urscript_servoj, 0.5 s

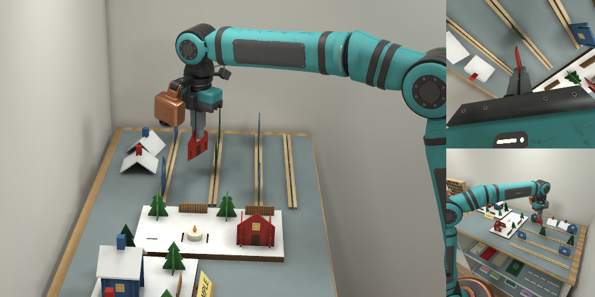R joints 42 13 83 0 83 -85, 604 -495 144, 0 -1 -100, -68 73 0, 2. Base. Camera 916 1109 893, -21 -88 -44, -98 22 2
servoj([0.7372, 0.2302, 1.4534, -0.0059, 1.4496, -1.4883])
rq_move(250)
set_base([0.000, 0.000, 0.0000])

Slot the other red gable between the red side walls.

servoj([0.6280, 0.0547, 1.6458, -0.0026, 1.4379, -0.9779])
rq_move(255)
